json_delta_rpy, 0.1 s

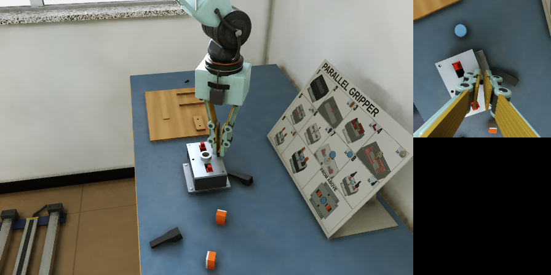R 822 233 99, -1 0 -100, 87 -49 -1, 7. Camera 628 -513 710, 16 78 -60, 98 -20 1

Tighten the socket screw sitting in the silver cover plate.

{"arm": {"position": {"x": 0.5, "y": -1.6, "z": 0.1}, "rotation": {"roll": 0.3, "pitch": -0.1, "yaw": -8.8}, "grip": 0.00}}
